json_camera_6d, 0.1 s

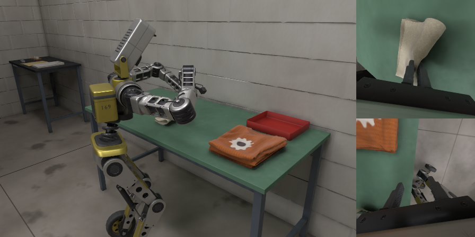R 51 -23 1352, 2 93 36, -44 33 -83, 59. L -12 -35 1839, -34 58 74, 49 78 -38, 9. Base. Camera 1506, -2 -93 -36
{"right": {"position": [0.051, -0.023, 1.352], "rotation": [0.898, 0.144, -0.416, -0.440, 0.334, -0.834], "gripper": 0.059}, "left": {"position": [-0.012, -0.035, 1.839], "rotation": [0.802, -0.237, 0.548, 0.493, 0.781, -0.384], "gripper": 0.009}, "base": [0.000, 0.000, 0.000]}

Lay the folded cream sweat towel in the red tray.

{"right": {"position": [0.052, -0.023, 1.352], "rotation": [0.898, 0.143, -0.416, -0.440, 0.334, -0.833], "gripper": 0.059}, "left": {"position": [-0.015, -0.065, 1.833], "rotation": [0.821, -0.226, 0.524, 0.470, 0.789, -0.396], "gripper": 0.005}, "base": [0.000, 0.000, 0.000]}
